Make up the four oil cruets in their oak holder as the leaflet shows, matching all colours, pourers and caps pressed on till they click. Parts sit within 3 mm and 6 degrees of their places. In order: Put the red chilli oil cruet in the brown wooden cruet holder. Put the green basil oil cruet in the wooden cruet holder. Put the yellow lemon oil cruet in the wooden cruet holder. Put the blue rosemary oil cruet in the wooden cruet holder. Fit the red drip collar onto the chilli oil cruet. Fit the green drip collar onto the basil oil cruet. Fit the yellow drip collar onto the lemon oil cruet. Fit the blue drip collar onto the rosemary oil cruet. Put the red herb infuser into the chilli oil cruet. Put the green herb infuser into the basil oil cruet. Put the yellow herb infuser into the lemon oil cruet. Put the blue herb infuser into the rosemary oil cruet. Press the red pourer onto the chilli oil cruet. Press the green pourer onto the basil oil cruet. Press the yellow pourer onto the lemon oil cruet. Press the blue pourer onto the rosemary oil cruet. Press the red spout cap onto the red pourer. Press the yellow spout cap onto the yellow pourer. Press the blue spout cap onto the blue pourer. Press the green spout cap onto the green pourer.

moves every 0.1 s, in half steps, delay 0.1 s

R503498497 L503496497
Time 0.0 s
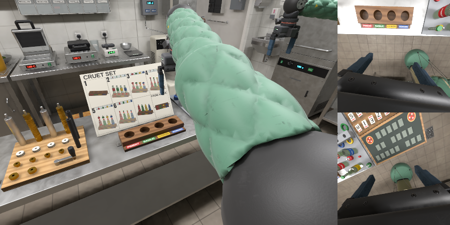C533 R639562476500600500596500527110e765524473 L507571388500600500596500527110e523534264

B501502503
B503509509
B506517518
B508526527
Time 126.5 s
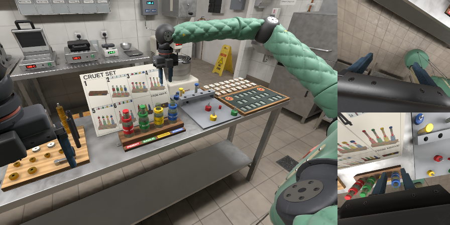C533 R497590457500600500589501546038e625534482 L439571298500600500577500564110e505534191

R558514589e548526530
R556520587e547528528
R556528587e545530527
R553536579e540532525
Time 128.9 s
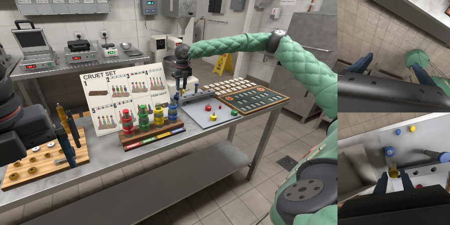C533 R517617488500600500589500546024e644549494 L439571298500600500577500564110e505534191

hold
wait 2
R503484500
R503468500
R501446499
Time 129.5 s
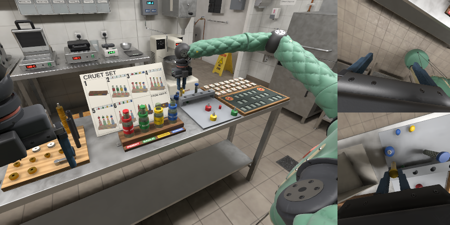C533 R517614489500600500589500546024e644548494 L439571298500600500577500564110e505534191

R501430496
R496424486e484470485
R491426474e476466482
R480430450
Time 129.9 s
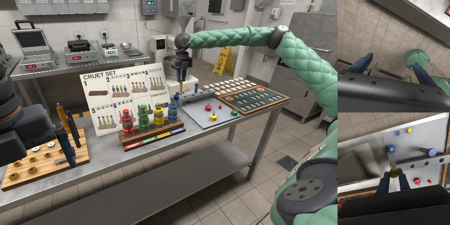C533 R516600486500600500589500546024e643542491 L439571298500600500577500564110e505534191

R472432429
R467438420
R465444416e447468469
R464448411e441466464
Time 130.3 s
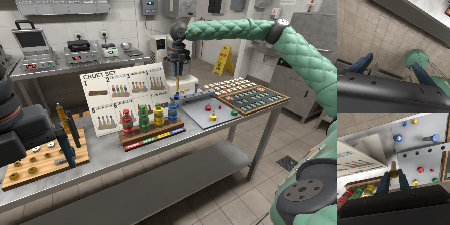C533 R508587470500600500589500546024e635534485 L439571298500600500577500564110e505534191

R465450410e438470464
R463454409e436476464
R462456407e435476461
R460462403e432478459
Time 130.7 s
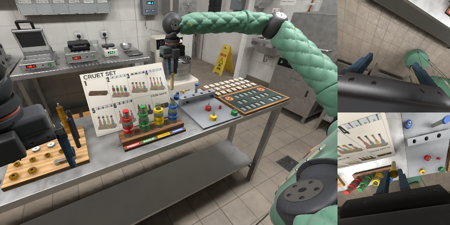C533 R500577450500600500589500546024e624527477 L439571298500600500577500564110e505534191

R462466404e432480456
R462470407e432482456
R462476407e431486454
R465486418e435492458
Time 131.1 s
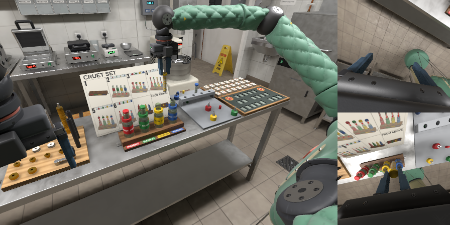C533 R491572430500600500589500546024e612521469 L439571298500600500577500564110e505534191

R473498431e446500465
R483512453
R491522471
R498524487
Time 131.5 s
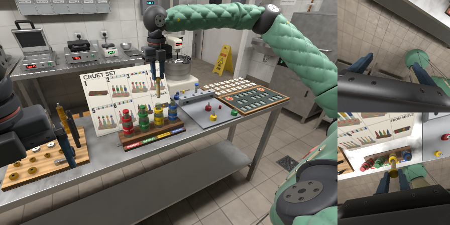C533 R486574420500600500589500546024e606521464 L439571298500600500577500564110e505534191

R501518496
R503508500
hold
hold
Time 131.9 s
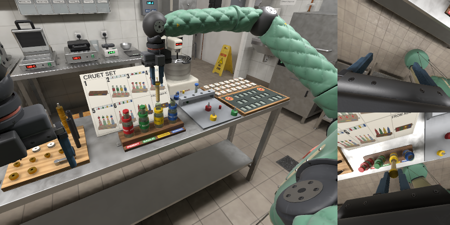C533 R486577419500600500589500546024e605523465 L439571298500600500577500564110e505534191

R504504498
R504514501
R504522501
R504524501
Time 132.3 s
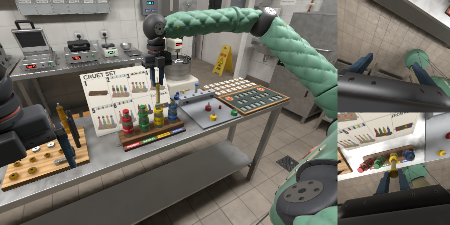C533 R486580419500600500589500546024e605524465 L439571298500600500577500564110e505534191

R504514498
R504504498
hold
hold
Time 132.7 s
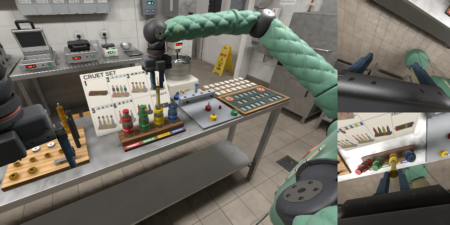C533 R486582419500600500589500546024e605525466 L439571298500600500577500564110e505534191

R503516500e484508497
R501536501
R501554501
R503562500
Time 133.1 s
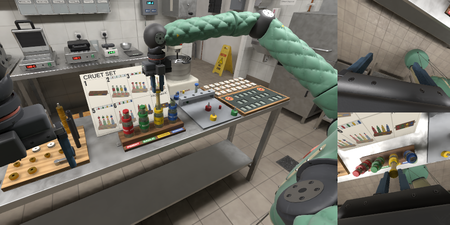C533 R486589419500600500589500546024e604527467 L439571298500600500577500564110e505534191

R504558498
R506548500e482524502
R504530501
R503516500500500500515
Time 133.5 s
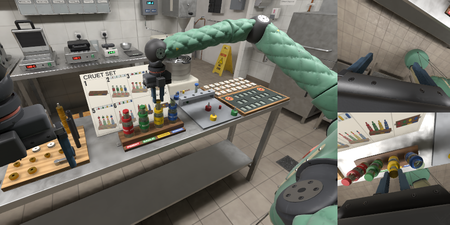C533 R486600419500600500589500546024e603531469 L439571298500600500577500564110e505534191

hold
hold
hold
hold
hold
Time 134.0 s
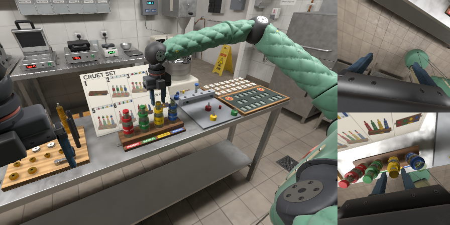C533 R486601419500600500589500546039e602532469 L439571298500600500577500564110e505534191

R504484501
R509470508
R525458533
R542456558
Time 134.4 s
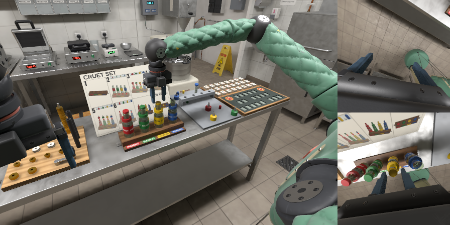C533 R488596422501600500589500546039e606530470 L438571298500600500577500564110e505534191

R556464579e557498532
R563476591e566500534
R564486594e566510537
R565490595e566516537
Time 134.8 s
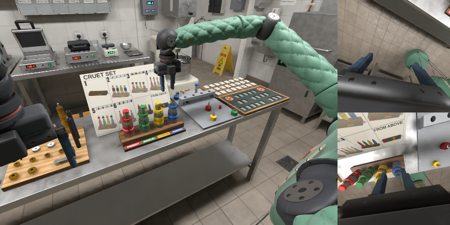C533 R500591440500600499589500546039e621530478 L439571298500600500577500564110e505534191

R565494595e566516534
R566498594
R566502594
R565506593e561524528
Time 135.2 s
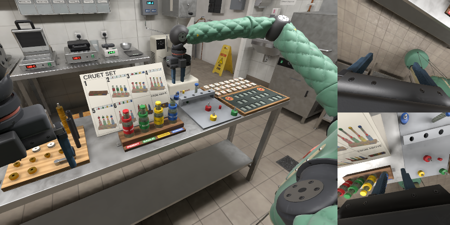C533 R513591460500600499589500546039e638533486 L439571298500600500577500564110e505534191

R565510595e561522525
R565512595e559524523
R562514593e555528522
R564518594503500500500e554532521
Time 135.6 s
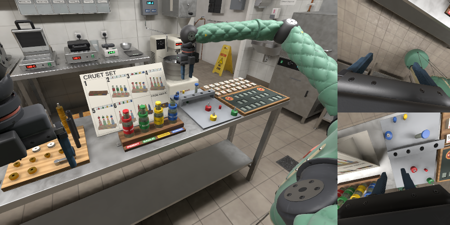C533 R526594480500600499589500546039e653538491 L439571298500600500577500564110e505534191

R563524591e551532518
R562528587e549532517
R556534582500500500500e542534516
R548538569e532530512
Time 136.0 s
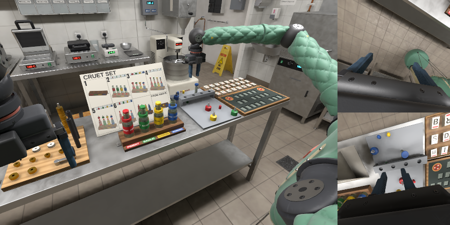C533 R539601499500600500589500546039e665544495 L439571298500600500577500564110e505534191

R535542548
R523542528
R509532511
R503520503
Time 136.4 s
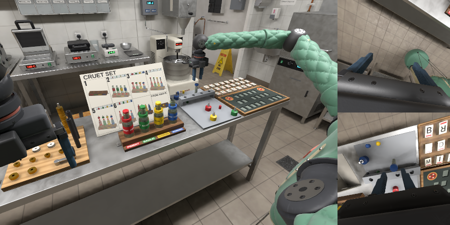C533 R543609506500600500589500546039e670549496 L439571298500600500577500564110e505535191

R503508500
hold
R503498500
hold
hold
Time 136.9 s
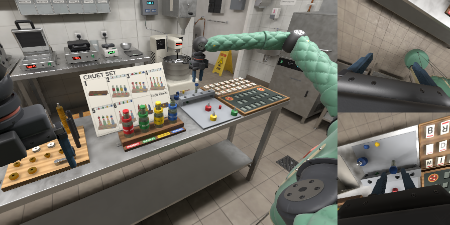C533 R543611506500600500589500546039e670550497 L439571298500600500577500564110e505535191

hold
R501506499
R503518497
R504524498
R504520501
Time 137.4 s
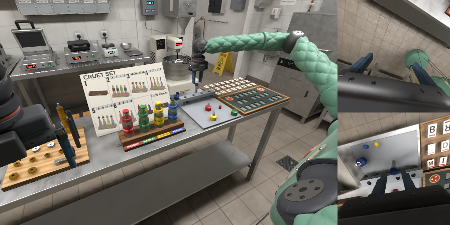C533 R543614506500600500589500546039e670551497 L439571298500600500577500564110e505535191

R503512500
R501506499
hold
hold
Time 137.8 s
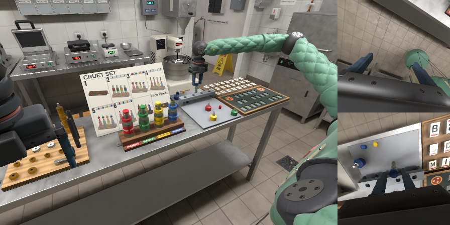C533 R543617506500600500589500546039e669552497 L439571298500600500577500564110e505535191

R503498500500500500461
hold
hold
hold
hold
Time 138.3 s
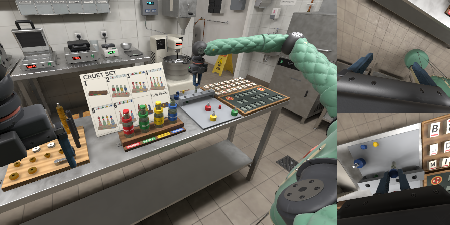C533 R543617506500600500589500546024e669552497 L439571298500600500577500564110e505535191

hold
R503482500
R501464499e491484495
R497438489e487472491
R492416476e481466488
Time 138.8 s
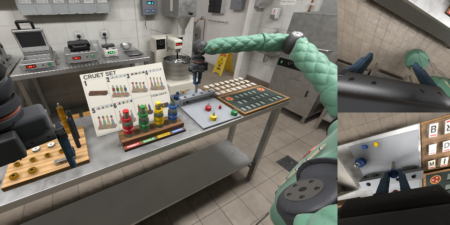C533 R543612506500600500589500546024e669549496 L439571298500600500577500564110e505535191

R483410458e472464486
R474412442e464460484
R466420427e454460483
R461426420e448460480
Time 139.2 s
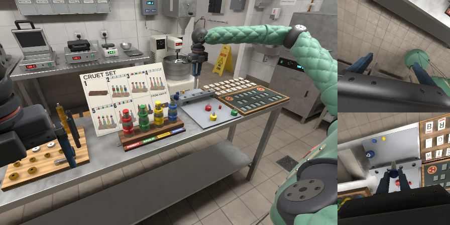C533 R538594496500600500589500546024e664540493 L439571298500600500577500564110e505534191

R461438417e446462479
R460442413e445464478
R458448409e438466477
R456452408e436468475
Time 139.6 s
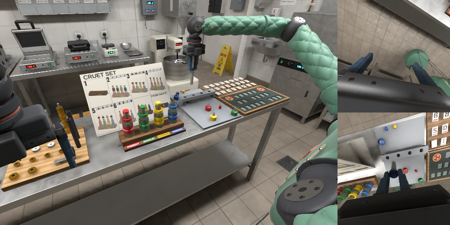C533 R529581478500600500589500546024e654531488 L439571298500600500577500564110e505534191

R456458408e435470474
R455462403e430472470
R453468405e429474469
R453470405e429476466
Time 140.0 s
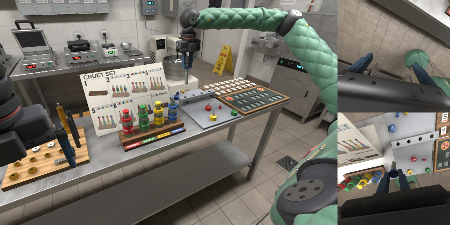C533 R519573458501600500589499546024e641524481 L439571298500600500577500564110e505534191

R455476403e427478465
R455486403e426482463
R457494410e429488466
R464504423e436496473
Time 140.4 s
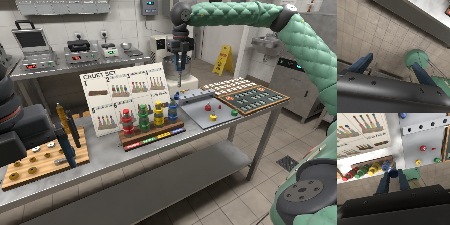C533 R508570438501600501589499546024e628519474 L439571298500600500577500564110e505534191

R477520445e451504483
R487530467
R496528486
R501518496
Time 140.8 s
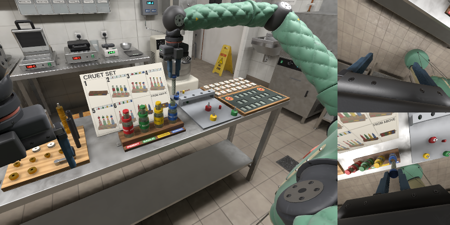C533 R503575428501600500589499546024e622520472 L439571298500600500577500564110e505534191

R503508500
hold
hold
hold
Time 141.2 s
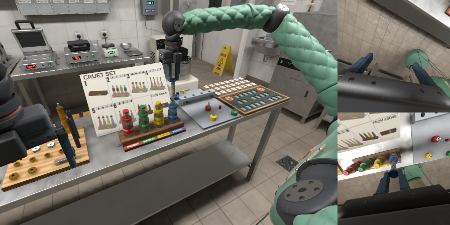C533 R503577427500600500589500546024e622520472 L439571298500600500577500564110e505534191

R504504501
R504514501
R504522501
R503524500
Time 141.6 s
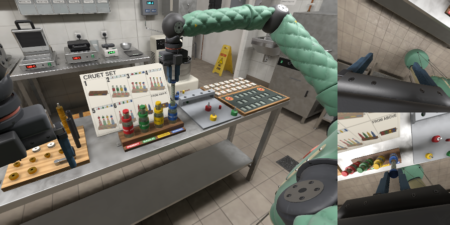C533 R503580428501600500589499546024e621522473 L439571298500600500577500564110e505534191

R503514500
hold
hold
R504516498e489508501
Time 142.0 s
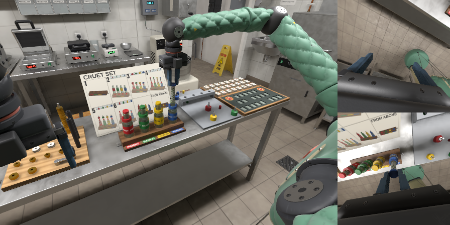C533 R503582428500600500589500546024e621523474 L439571298500600500577500564110e505534191

R503536500e486516504
R503556500e484526509
R503562500e482532511
R503558500e482530511
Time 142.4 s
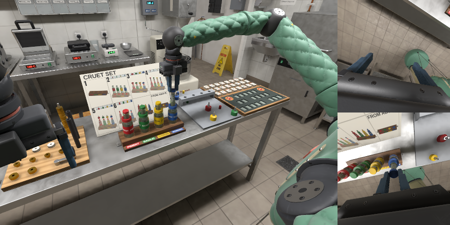C533 R503593428500600500589499546024e620526475 L439571298500600500577500564110e505534191

R503548500e484528509
R503530500e485520505
R503516500500500503514e487514502
R503504500e490508499
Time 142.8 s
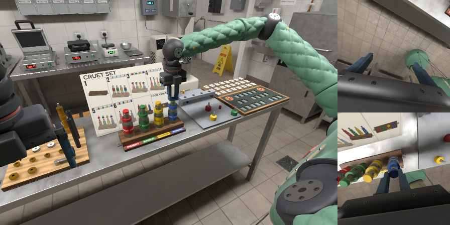C533 R503601428500600500589500546024e619529477 L439571298500600500577500564110e505534191

R504500501500500500500
hold
hold
hold
R504484498
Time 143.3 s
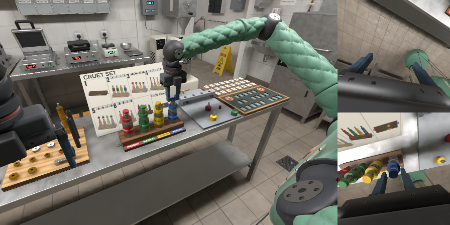C533 R503601428500600500589500546038e619530477 L439571298500600500577500564110e505534191

R509472502
R523466513
R543470527500500500511
R563482543e555500522
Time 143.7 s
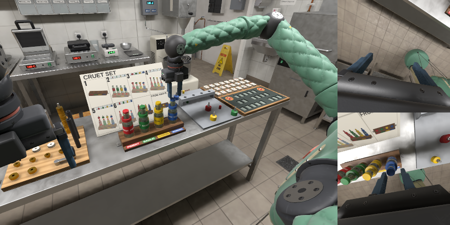C533 R507596430500600500589500546044e625528478 L439571298500600500577500564110e505534191

R580496555e573506530
R584510559e577516534
R583518557e576524532
R581526556e576528532
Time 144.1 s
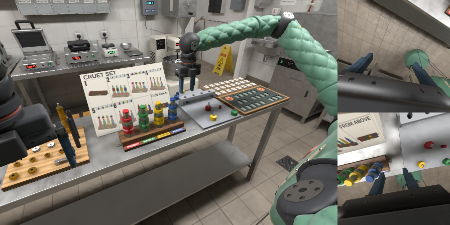C533 R524597442500600500589500546049e643530485 L439571298500600500577500564110e505534191

R581530556e575530530
R581536556e577532528
R581540553e574534523
R578544554e572538521
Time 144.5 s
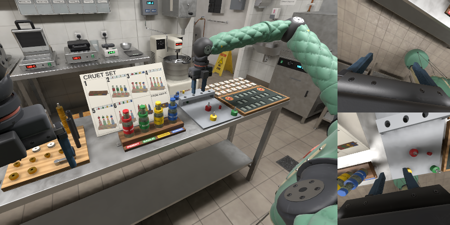C533 R540605454500600500589500546049e661536491 L439571298500600500577500564110e505534191

R575546551e569540519
R562546542e556536515
R552546535e545534513
R537544525e528530511
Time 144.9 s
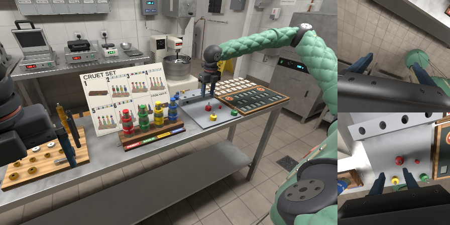C533 R554616464500600500589500546049e675544494 L439571298500600500577500564110e505535191

R522540514e509522508
R510530504
R504518501
hold
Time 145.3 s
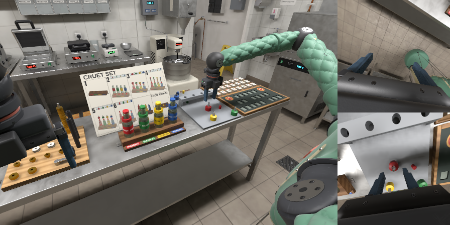C533 R556622465500600500589500546049e677547495 L439571298500600500577500564110e504535191

R503500500
hold
hold
R501514501
R501534501
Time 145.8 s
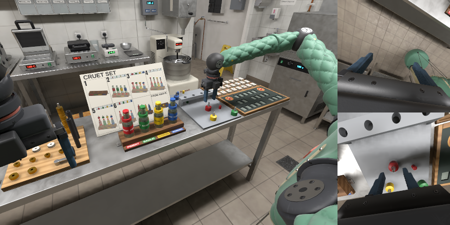C533 R556623466500600500589500546049e677548495 L439571298500600500577500564110e505535191

R503548500
R503548500e485520508
R503542500e486516506
R503534497e486516506
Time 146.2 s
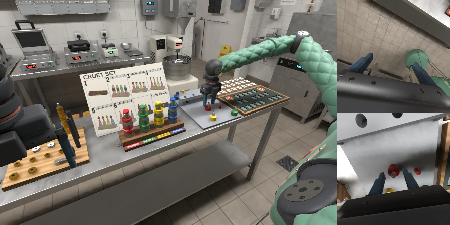C533 R556633466500600500589500546049e676552497 L439571298500600500577500564110e504535191

R504524498
R503512500
hold
R501498499
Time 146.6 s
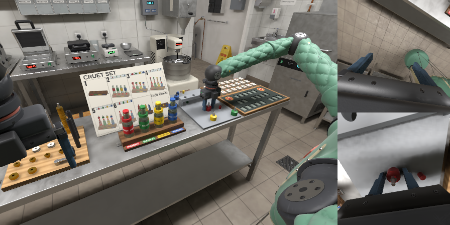C533 R556638466500600500589500546049e675553498 L439571298500600500577500564110e505534191

R503498500500498500460
R503498500500498500460
R503498500499500501460
R503498500499502501460
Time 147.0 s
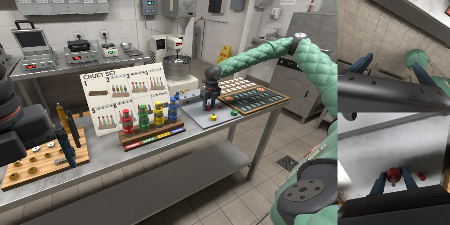C533 R556638466500600500589500546034e675554498 L439571298500600500577500564110e505534191

R503498500500500500490
R503498500501500501490
R501498499501500501490
R503498500500500500500
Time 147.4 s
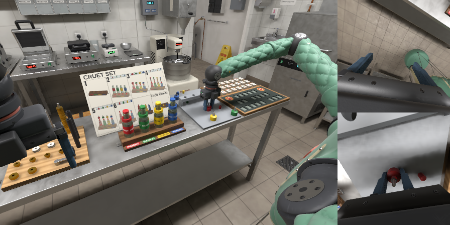C533 R556638466499600500589500546034e675554498 L439571298500600500577500564110e505535191

hold
hold
hold
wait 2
R501484499
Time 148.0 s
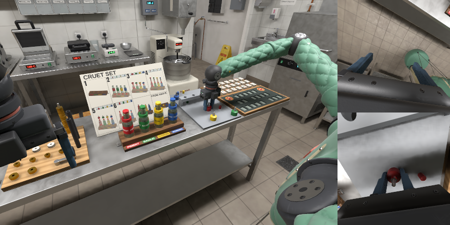C533 R556638466500600500589500546034e675554498 L439571298500600500577500564110e505535191

R500466497
R491440492e488472492
R481418486501500501500e477460487
R463408475e459454485
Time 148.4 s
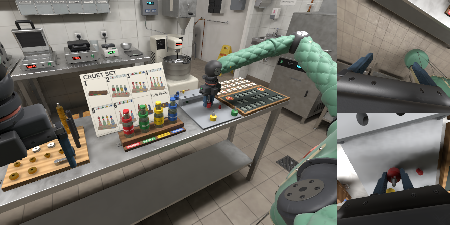C533 R554627464499600500589500546034e674548496 L439571298500600500577500564110e505534191

R449410468503500500500e444454485
R437420460504500501500e428454482
R431426454e419456479
R426432450503500503500e412460475
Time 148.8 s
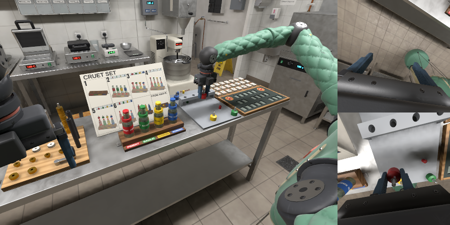C533 R540610456499600503589500546034e661538492 L439571298500600500577500564110e504534191

R423442451504500504500e411464474
R418446448504500504500e405466469
R416450447504500504500e400468465
R417458445504500504500e402474463
